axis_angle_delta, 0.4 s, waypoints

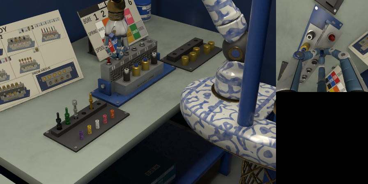R 523 91 153, 1 0 -100, 100 0 1, 14, tips 0 -15 146, 13 7 146, -13 7 146. Base. Camera -531 1280 938, 54 -67 -52, -78 -62 -1

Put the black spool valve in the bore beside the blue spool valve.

position: 0.0 0.2 1.9; gripper: 1.8; thumb: 0.0 -0.2 0.0; index: 0.2 0.1 0.0; middle: -0.1 0.2 0.0
base: 0.0 0.0 0.0
